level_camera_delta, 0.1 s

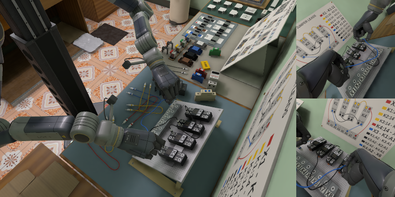R 1 612 262, 46 88 11, 86 -41 -32, 0, tips 18 39 107, 19 50 108, 7 45 62, -10 43 56, -22 42 51. L 49 604 423, 25 88 -41, -36 48 80, 0, tips 17 -39 107, 19 -50 108, 7 -45 63, -10 -43 56, -22 -42 51. Base. Camera 734, -4 80 59, 100 5 0

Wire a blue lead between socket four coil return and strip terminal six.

R500500500500500500501t501510494i502490493m500500500r499499500l501499500 L500500500500500500501t501489494i502510493m500501500r500500500l500500500 B500500500
